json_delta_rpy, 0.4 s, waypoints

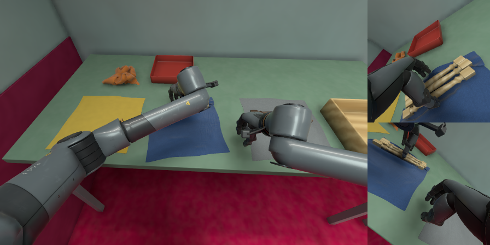R 480 -206 63, 0 1 -100, 100 7 0, 32, tips 17 23 123, 26 71 125, 6 71 125, -15 71 121. L 667 4 43, 2 0 -100, -92 -39 -1, 73, tips 17 -2 123, 28 -92 125, 6 -91 125, -17 -92 121. Base. Head 0 49. Camera 128 0 537, 66 0 -75, 0 -100 0

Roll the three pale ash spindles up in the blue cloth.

{"right": {"thumb": {"thumb_x": 0.1, "thumb_y": -0.1, "thumb_z": 0.0}, "index": {"index_x": -0.5, "index_y": 0.1, "index_z": 0.0}, "middle": {"middle_x": 0.0, "middle_y": -0.1, "middle_z": 0.0}, "ring": {"ring_x": -0.2, "ring_y": 0.0, "ring_z": 0.0}}, "left": {"position": {"x": 0.4, "y": -0.2, "z": -6.7}, "thumb": {"thumb_x": 0.2, "thumb_y": -0.1, "thumb_z": 0.0}, "index": {"index_x": 0.1, "index_y": -0.1, "index_z": 0.0}, "middle": {"middle_x": 0.0, "middle_y": -0.2, "middle_z": 0.0}, "ring": {"ring_x": -0.1, "ring_y": -0.2, "ring_z": 0.0}}, "head": {"pan": 0.1, "tilt": -0.1}}
